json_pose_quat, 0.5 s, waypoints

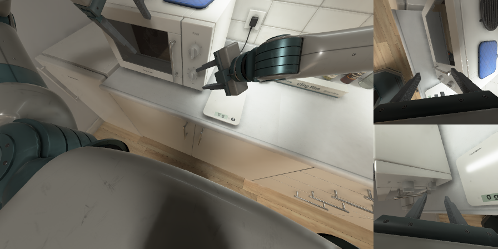R 496 119 164, 37 64 -67, -34 -58 -74, 58. L 447 323 304, 47 -4 -88, 88 -8 47, 100. Camera 115 27 492, 45 19 -87, 39 -92 0
{"right": {"position": [0.496, 0.119, 0.164], "rotation": [0.392, -0.882, 0.238, -0.105], "gripper": 0.058}, "left": {"position": [0.447, 0.323, 0.304], "rotation": [0.179, 0.715, 0.656, 0.165], "gripper": 0.100}}

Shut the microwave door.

{"done": true}
